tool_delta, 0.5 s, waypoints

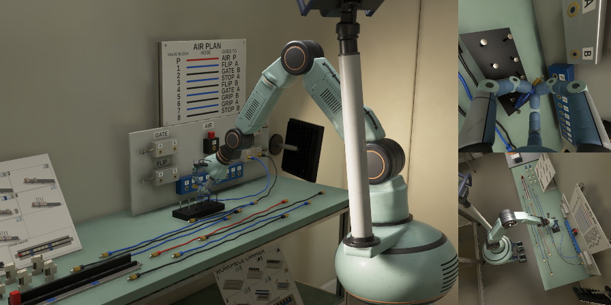R -99 569 2041, -54 75 39, 4 -44 90, 8, tips 0 -14 133, 8 5 131, -11 7 132. Base. Camera 659, 0 21 98, 100 -1 0

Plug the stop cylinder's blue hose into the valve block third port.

R416601515473507535492t500510492i498499500m510487489 B500500500
